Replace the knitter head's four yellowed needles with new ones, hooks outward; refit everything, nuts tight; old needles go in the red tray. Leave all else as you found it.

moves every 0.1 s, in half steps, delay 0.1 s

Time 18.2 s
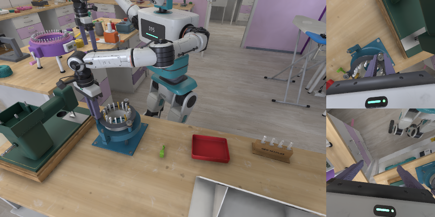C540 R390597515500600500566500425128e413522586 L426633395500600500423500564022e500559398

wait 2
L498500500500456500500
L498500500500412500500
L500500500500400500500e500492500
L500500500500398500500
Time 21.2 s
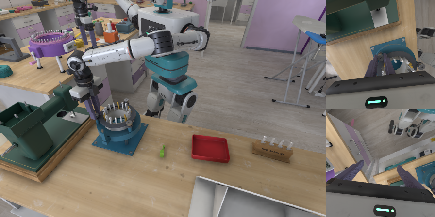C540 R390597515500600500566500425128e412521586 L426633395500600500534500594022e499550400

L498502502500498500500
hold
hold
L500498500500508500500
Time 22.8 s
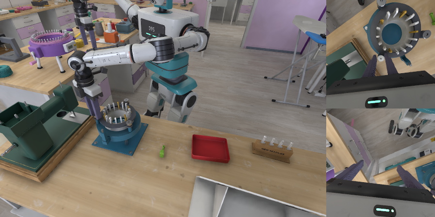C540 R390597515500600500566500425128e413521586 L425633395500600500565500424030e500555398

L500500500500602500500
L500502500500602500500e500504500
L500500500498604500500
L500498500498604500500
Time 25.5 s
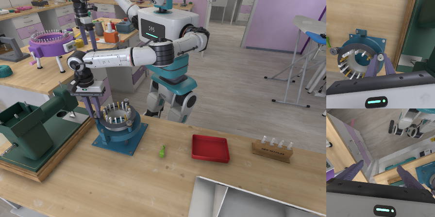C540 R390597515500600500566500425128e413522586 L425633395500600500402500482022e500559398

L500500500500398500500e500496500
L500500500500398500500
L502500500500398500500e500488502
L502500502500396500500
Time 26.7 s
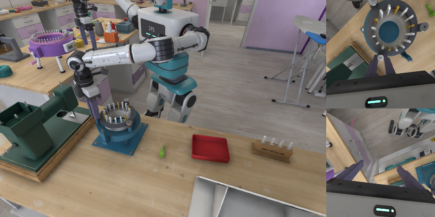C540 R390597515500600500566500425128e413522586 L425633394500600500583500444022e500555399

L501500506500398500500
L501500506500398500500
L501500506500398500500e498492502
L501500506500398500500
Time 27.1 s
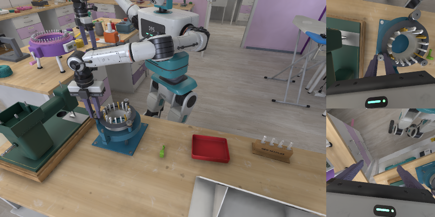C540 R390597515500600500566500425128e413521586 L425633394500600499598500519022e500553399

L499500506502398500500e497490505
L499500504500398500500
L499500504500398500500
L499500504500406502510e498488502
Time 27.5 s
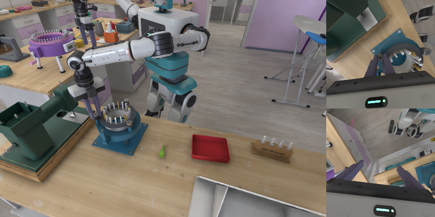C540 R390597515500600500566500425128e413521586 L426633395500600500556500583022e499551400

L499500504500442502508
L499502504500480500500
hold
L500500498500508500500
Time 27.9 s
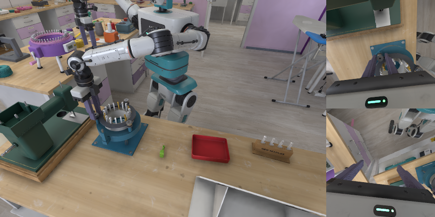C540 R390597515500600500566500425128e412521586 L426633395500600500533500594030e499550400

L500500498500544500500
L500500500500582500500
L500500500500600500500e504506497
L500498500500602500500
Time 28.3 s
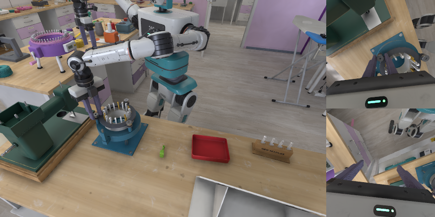C540 R390597515500600500566500425128e412521586 L426633395500600500576500565030e499552400

L500498500500602500500
L500500500500602500500e502504498
L500502500500602500500
L500500500500602500500
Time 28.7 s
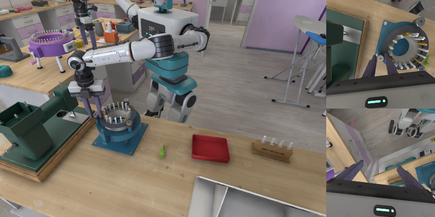C540 R390597515500600500566500425128e413522586 L425633395500600499600500493030e500553399

L500502500500602500500
L500500500500604500500e498506498
L500500500500604498500
L500500500500602500500
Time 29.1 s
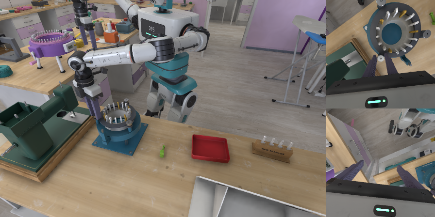C540 R390597515500600500566500425128e413521586 L425633395500600500565500424030e500555398

L500502500500602500500e500502500
L500500498500602500500
L498498500500602500500
L500500500500602500500
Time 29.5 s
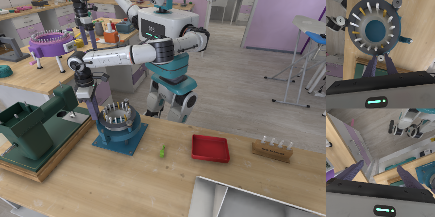C540 R390597515500600500566500425128e413522586 L425633395500600501502501400030e500556398

L502500500498602500500e502500498
L500500500498602500500
L498500500500602500500
L500502500500602500500
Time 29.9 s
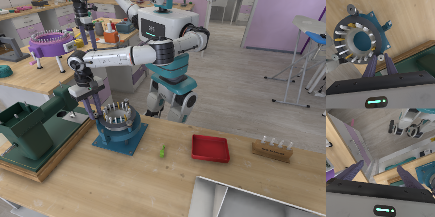C540 R390597515500600500566500425128e412521586 L425633395500600500431500428030e500557398

L500500500500602500500e502500500
L502500500500602500500
L500498500500602500500
L500500500500596500500
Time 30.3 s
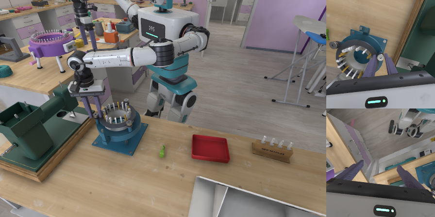C540 R390597515500600500566500425128e412521586 L426633395500600500400500507030e500559398

L500500500500560500500e498500500
hold
hold
L500500500500500500470
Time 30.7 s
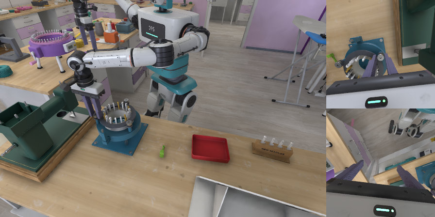C540 R390597515500600500566500425128e412521586 L426633395500600500406500533030e500559398

hold
hold
hold
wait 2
L500500500500456500500
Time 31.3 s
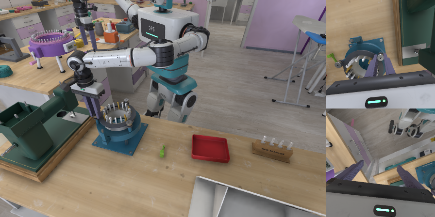C540 R390597515500600500566500425128e412521586 L426633395500600500406500533022e500559398

L500500500500412500500e498496500
L500500500500398500500
L500500500500398500500
L500500500500398500500e500490502
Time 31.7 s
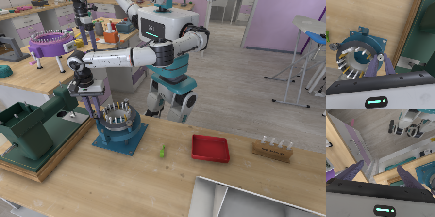C540 R390597515500600500566500425128e412521586 L425633395500600500404500472022e500559398

L502500500500398500500
L502500500500398500500
L502500500500398500500
L502500502500398500500e500494500
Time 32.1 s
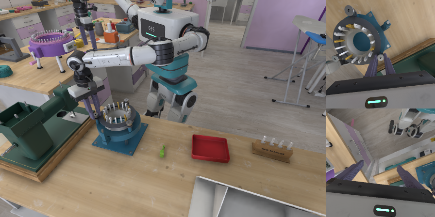C540 R390597515500600500566500425128e413521586 L425633395500600500451500413022e500558398

L502502502500398500500
L502502502500398500500e500488502
L503502504500396500500
L503502504500398498500
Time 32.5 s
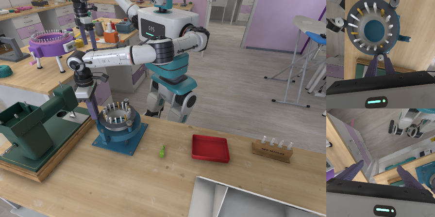C540 R390597515500600500566500425128e413522586 L425633395499600500528500404022e500556398

L503502504500398498500
L503502504500398500500e498488502
L503502505502398500500
L503502505502398500500
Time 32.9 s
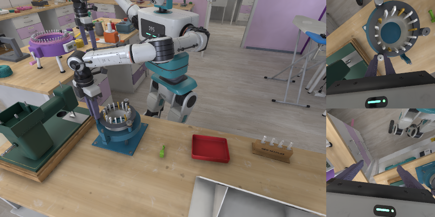C540 R390597515500600500566500425128e413521586 L425633394500600499588500452022e500554399

L501502506502398500500
L501502506502398500500e497488505
L501502506502398500500
L499502506502398500500
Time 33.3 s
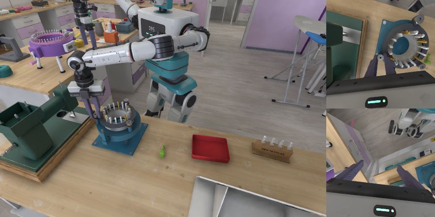C540 R390597515500600500566500425128e413521586 L425633394500600499598500518022e499553399

L499502506502398500500
L499502504500398502500e498490502
L499502504500406502510
L499502504500442500508
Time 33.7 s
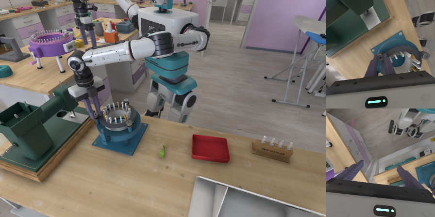C540 R390597515500600500566500425128e413521586 L426633395500600499549500587022e499550400

L497502505500480500500
hold
L500500500500508502500
L500500498500544502500
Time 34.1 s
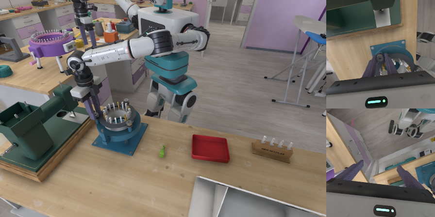C540 R390597515500600500566500425128e413521586 L425633395500600500534500594030e499551400

L500500498500582500500e502506498
L500500500500600500500
L500500500500602500500
L502500500500602500500e500504498
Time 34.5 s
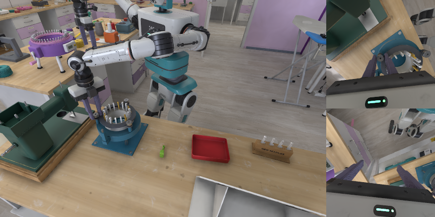C540 R390597515500600500566500425128e413521586 L425633395500600500582500557030e500553399

L500500500500602500500
L500500500500604500500
L500502500500602498500
L500500498500602500500e498502500
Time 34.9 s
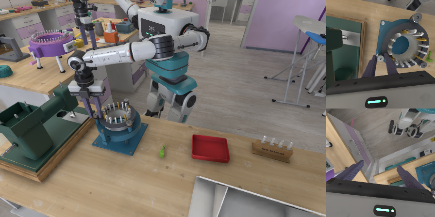C540 R390597515500600500566500425128e413521586 L426633395500600500598500483030e500555399

L500500500500602500500
L500498500500602500500
L500500502500602500500
L500502500500602500500e502502500
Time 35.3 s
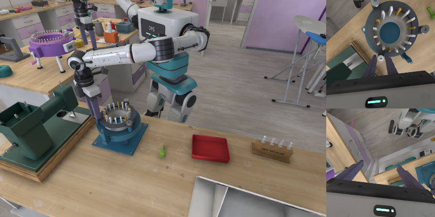C540 R390597515500600500566500425128e413521586 L425633395500600500558500418030e500556398

L500500500500602500500
L500498500498602500500
L500500500498604500500
L500502500500604500500e500502500
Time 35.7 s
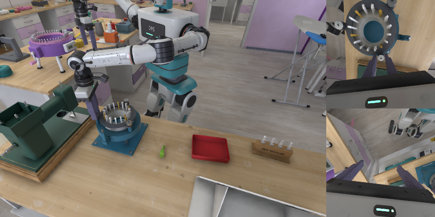C540 R390597515500600500566500425128e413521586 L425633395500600500483500401030e500557398

L500502500500602500500
L498498500500602500500
L500500500500602500500
L500500500500602500500e500502500
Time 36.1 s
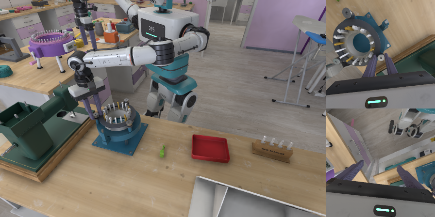C540 R390597515500600500566500425128e413521586 L425633395500600500424500435030e500558398

L500500500500602500500
L500500500500602500500
L500502500500596500500e500502500
L500500500500558500500
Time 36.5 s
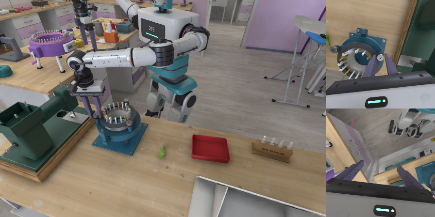C540 R390597515500600500566500425128e413521586 L425633395500600500400500508030e500559398

L500498500500520502500
L500500500
L500500500500500500470
L500500500
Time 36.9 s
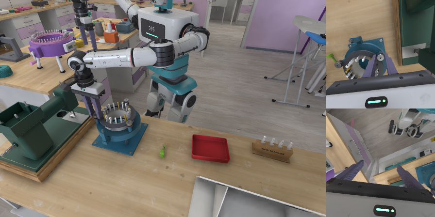C540 R390597515500600500566500425128e412521586 L425633395500600500406500534030e500559398

hold
hold
hold
hold
L500500500500452500500
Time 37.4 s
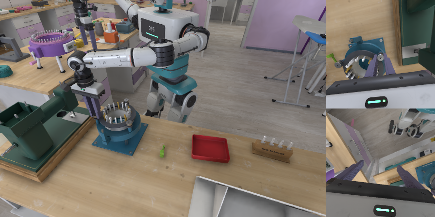C540 R390597515500600500566500425128e412521586 L426633395500600500406500534022e500559398

L500500500500406500500
L500500498500394500500e498496500
L500500500500392500500
L502500500500390500500e498492500
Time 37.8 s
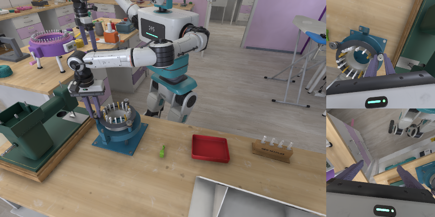C540 R390597515500600500566500425128e412521586 L425633395500600500402500479022e500559398

L502500500500392500500
L502500500500392498500
L502500500500392500500e498490502
L504500501500392500500
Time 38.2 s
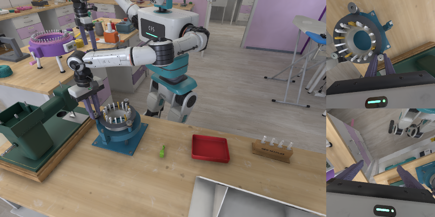C540 R390597515500600500566500425128e413522586 L425633395500600500459500409022e500557398

L504500501500390498500
L505500503502390498500e498492502
L505502503502392500500
L503502504502392498500
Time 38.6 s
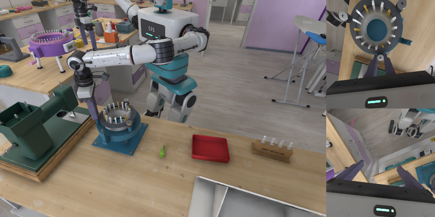C540 R390597515500600500566500425128e413521586 L425633395499600500540500408022e500556398

L503502505502392498500e497494505
L503502505502392500500
L503502505502392500500e498490502
L501502506502392500500
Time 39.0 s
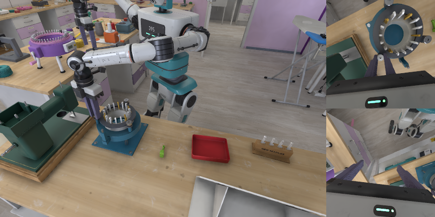C540 R390597515500600500566500425128e413521586 L425633394500600499591500458022e500555399

L501502506502392500500
L501502506502392500500e499488504
L499502506502392500500
L499502506500392502500
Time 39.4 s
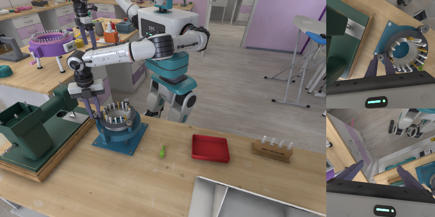C540 R390597515500600500566500425128e413521586 L426633394500600499592500539022e499552400

L499500506500400502500
L497496505502438500500
L497492505
L499492504500498502500
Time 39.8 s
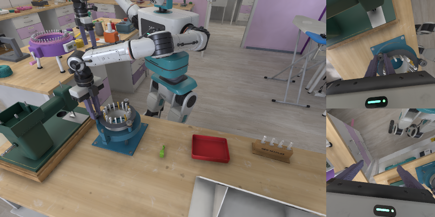C540 R390597515500600500566500425128e413521586 L426632395501600500546500589022e499551400

hold
hold
hold
L496488503
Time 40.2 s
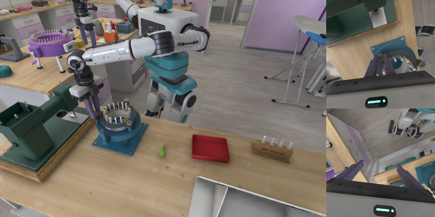C540 R390597515500600500566500425128e413521586 L426632395500600500546500589022e500551400

L496474503
L498452502e501472506
L505436495500508500500
L525438472500540500500
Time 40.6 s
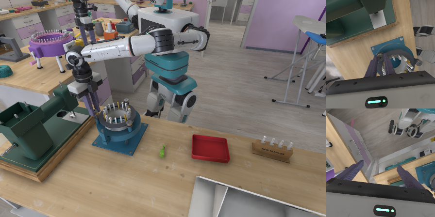C540 R390597515500600500566500425128e413521586 L425626395500600500546500589022e500548400

L544452448500572500500
L558470435500588500500
L562486432500594498500e553500471
L562500432500596498500e548506474
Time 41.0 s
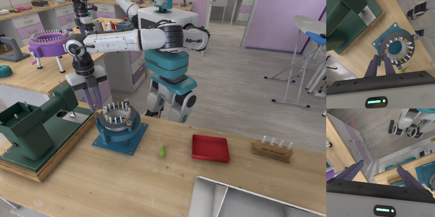C540 R390597515500600500566500425128e412521586 L436615383499600500586501551022e512544394

L560510433500596498500e548514476
L561532430500596498500e548524476
L561552430500596500500e548532476
L560568433500596500500e540540477
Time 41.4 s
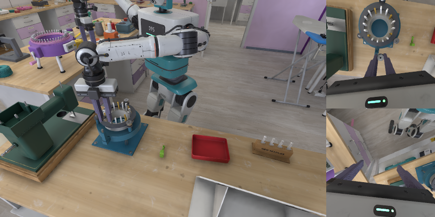C540 R390597515500600500566500425128e413521586 L449620368500600500598500480022e523549388

L560574433498594500500e537544480
L560574433498594500500e534540485
L556574435498590500500e526540488
L541588453498568500500e513542493
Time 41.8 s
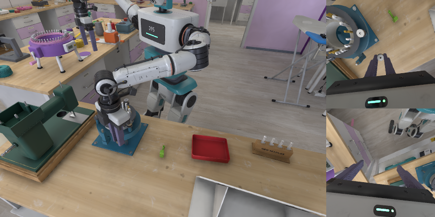C540 R390597515500600500566500425128e412521586 L462636353500600501561501421022e530559385

L525604470498542500500
L512604487498520498500
L504594497
L500574500
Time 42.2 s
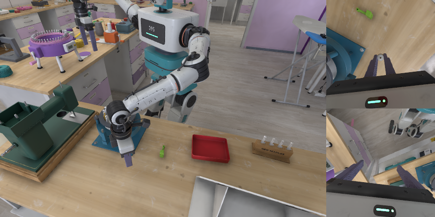C540 R390597515500600500566500425128e412521586 L467655348500600500537500407022e529567385

L498552500
L498534498
L500522500500500502513
L500512502
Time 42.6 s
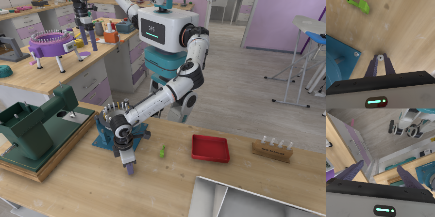C540 R390597515500600500566500425128e412521586 L467669347500600500537500407022e526575386

hold
hold
L500502500
hold
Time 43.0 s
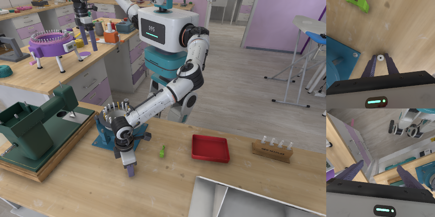C540 R390597515500600500566500425128e412521586 L467670348500600500537500407035e526576386

hold
hold
L500488500
L500474500
L500450500500502500500e509466494
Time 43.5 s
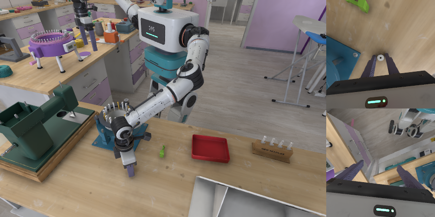C540 R390597515500600500566500425128e412521586 L467669348500600500537500407035e527575386

L501430504500510498496
L500420520500538500500
L502422538500570500500
L504428548500588500500
